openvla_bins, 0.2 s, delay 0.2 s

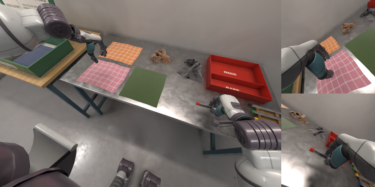R 396 76 545, 10 28 95, 35 -91 23, 9, tips 21 43 153, 31 72 155, 6 73 155. L -249 -224 608, 0 55 84, -41 76 -50, 50, tips 21 -23 153, 30 -93 155, 6 -93 154. Base. Head 24 57. Camera 584, 0 -54 -84

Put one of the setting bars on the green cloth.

104 117 135 128 128 128 0 128 128 128 128 128 128 128 128 128 128 128 128 128 128 128 107 128 128 128 128 128 128 128 128 128 128 128 128 128 128
